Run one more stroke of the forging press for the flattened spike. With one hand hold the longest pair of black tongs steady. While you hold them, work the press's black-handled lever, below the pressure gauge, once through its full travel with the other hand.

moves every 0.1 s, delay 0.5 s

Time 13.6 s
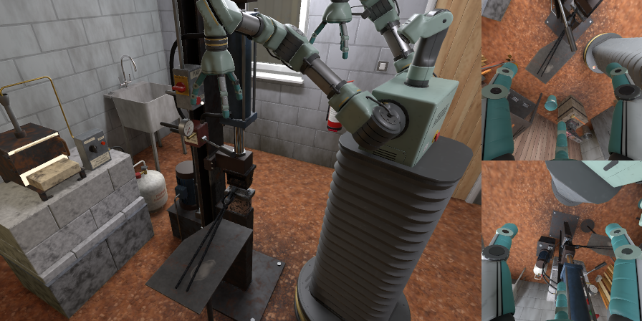C532 R581549506500600500430500429142t500418647i571541647m429541647e633516546 L484573442500600500570500571142t500582647i571459647m429459647e539538478

R502499500 L502498500
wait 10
Le495509502
Rt500501500i499500500m501500500 Lt500499500i499500500m501500500e492513502
R500501499500500501500t500509500i492496500m508496500 L501502498500501500500t500491500i492505500m508505500
R497503497500499502500t500512500i490494500m510494500 L500506496500502500500t500488500i490506500m510506500
R491508494499497505500t500511500i491494500m509494500 L498515490500504500500t500489500i490506500m510506500
R483513490499495507500t500508499i491495499m509495499 L496525483500507500500t500492500i491505500m509505500
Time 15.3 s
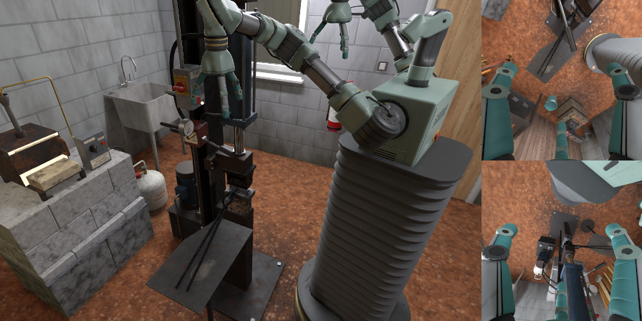C532 R581549506500600500430500429142t500418647i571541647m429541647e633516546 L484573442500600500570500571142t500582647i571459647m429459647e539538478

R475519486498493510500t500506500i491495500m509495500 L493538476500510500500t500494500i490506500m510506500e481525498
R467524482498491512500t500505500i491495500m509495500 L491547471500513501500t500495500i490506500m510506500e477529495
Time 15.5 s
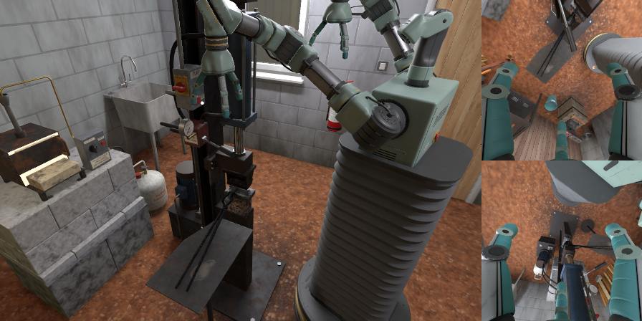C532 R581549506500600500430500429142t500419647i570541647m430541647e633516546 L484573441500600500570500571142t500581647i570459647m430459647e538539478

R463528479498490514500t500506500i490494500m510494500 L489554467500515501500t500495500i490505500m510505500
R461529478497489515500t500507500i490494500m510494500 L489556465500515501500t500493500i490506500m510506500
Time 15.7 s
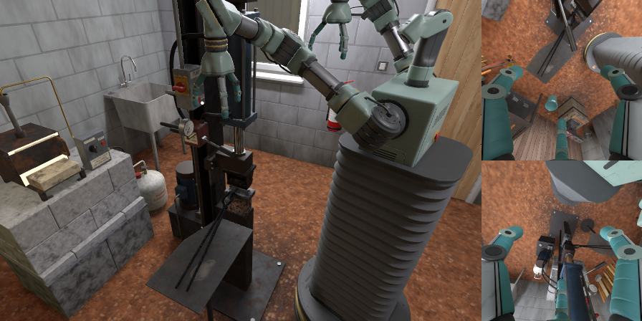C532 R580550506499600500430499428127t500428647i562536647m438536647e632516546 L484574441500600500571500570128t500572647i562464647m438464647e537541478

R461530478497489516500t500508500i490494500m510494500 L489557465500515500500t500492500i490506500m510506500
R462529479497489516500t500508500i490494500m510494500 L489557466500515500500t500492500i490506498m510506498
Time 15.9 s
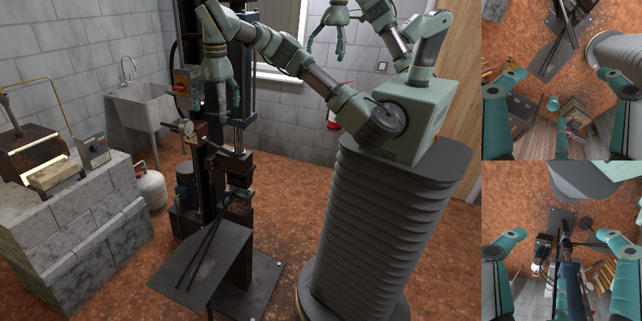C532 R576553504494600499433495426113t500434647i555532647m445532647e629519547 L483579437500600500574500567114t500566647i556468647m444468647e534545478

R462530479497489516500t500508500i490494500m510494500 L489557467500516500500t500492500i490506494m510506494
R462529479498489516500t500508500i490494500m510494500 L489557467499516501500t500491499i490506489m510506489
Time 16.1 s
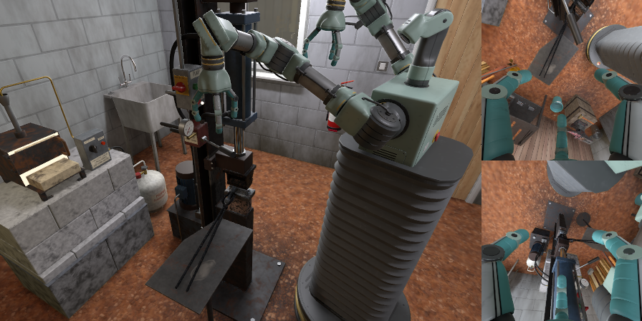C532 R572556502489599498436492424106t500436647i552530647m448530647e627521548 L481585434500600500578500563105t500564647i551471647m449471647e532547478

R461530479497489516500t500508500i489494500m511494500 L489558468500516501500t500491500i489506488m511506488e478541481
R461530478498489515500t500511500i489494500m511494500 L489559468500515501500t500489494i490506491m510506491e480541480
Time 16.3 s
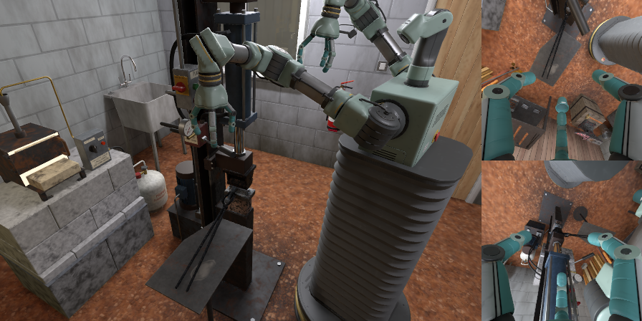C532 R565560499482598496442486420093t500441647i545526647m455526647e622525549 L479594429500600500583500556094t500560647i545474647m455474647e528553476

R461530479497489515500t500512500i490494500m510494500 L489559469500515500500t500488491i490505496m510505496
R461530478498489515500t500512500i495497500m505497500 L489559470500515500500t500488488i493504499m507504499
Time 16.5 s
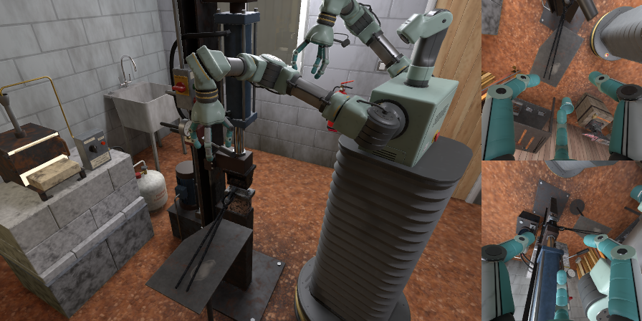C532 R557566495472596493449479416078t500447647i538522647m462522647e616532550 L477606422500600500588499547077t500553647i537479645m463479645e522561473

R461530479497490516500t500512500i497498500m503498500 L489559470499516500500t500488491
R461530479497490516500t500503499i498499499m502499499 L489560471500516501500t500491495
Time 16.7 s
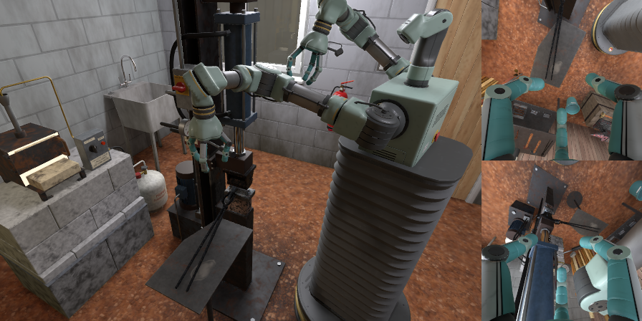C532 R552570492467594491454475415069t500451647i534520647m466520647e614534550 L475613418500600500591500541066t500549647i532482639m468482639e520565472

R461530479497490516500t500508497i487493495m513493495 L489561472500516501500t500493498
R461530479498489515500t500504500i499500500m501500500 L488561474500516501500t500495499
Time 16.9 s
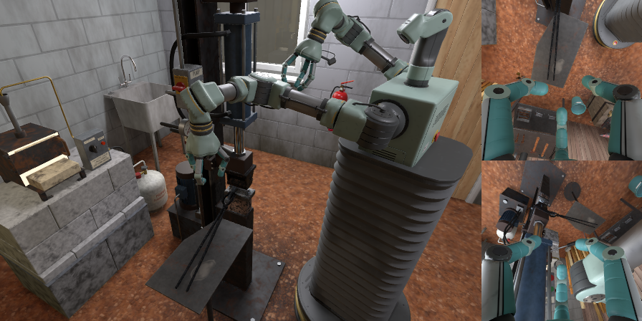C532 R546574489460591487462471412055t500457647i527516647m473516647e610539551 L473622414500600501594500534052t500542644i526485633m474485633e517570469

R461530479498489515500t500503501i502501501m498501501 L488561476500515501500t500505502i497502498m503502498e493546471
R460530479498489516500t500502501 L488561477500515501500t500498500i500500499m500500499e496545471
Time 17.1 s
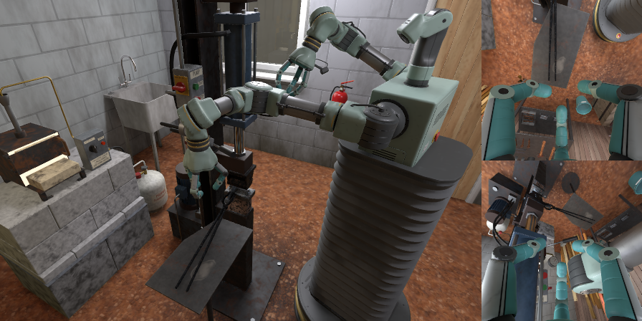C532 R537580485453586483471466410043t500467647i524514647m476514647e605547550 L471634408501600500597499524038t500532635i521488633m479488633e513580463

R461530479497489516500 L489562478500515501500i501500500m499500500e497537471
R461530479497489516500 L489563480500516501500i501499501m499499501e497534468
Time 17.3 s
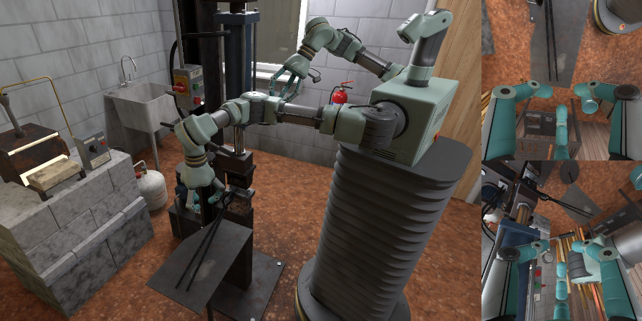C532 R531585481447582479479463410036t500469646i521512646m479512646e601553550 L469643403501600500599499515033t500527633i520488633m480488633e511587459

R461530479497489516500 L488564483500516501500e500534468
R461530479498490515500 L488564486500516501500e503543465
